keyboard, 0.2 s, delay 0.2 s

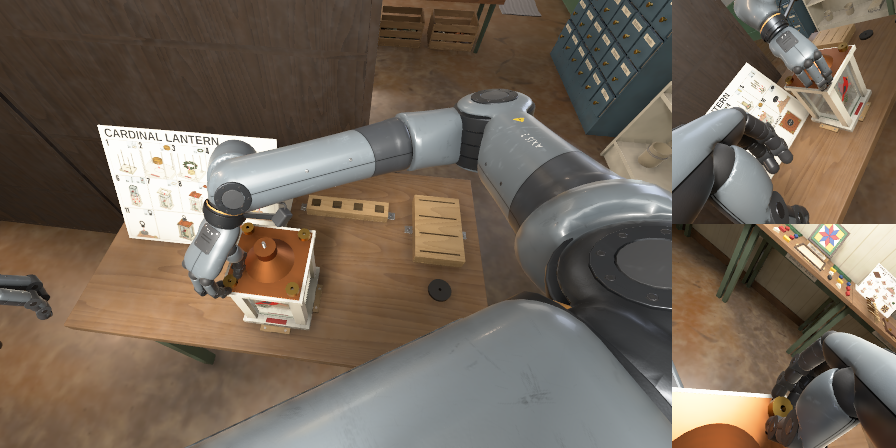R -193 531 218, 2 100 0, -61 1 -79, 16, tips 16 29 123, 25 62 124, 6 61 125, -13 40 63. L -434 427 110, 0 100 -1, -60 -1 -80, 45, tips 17 -16 123, 26 -77 125, 6 -77 125, -13 -40 66. Base. Head -23 57. Camera 1595, 0 84 54, 100 0 0

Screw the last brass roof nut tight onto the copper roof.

R> a1 s1 e21 x15 ring 0 0 -3
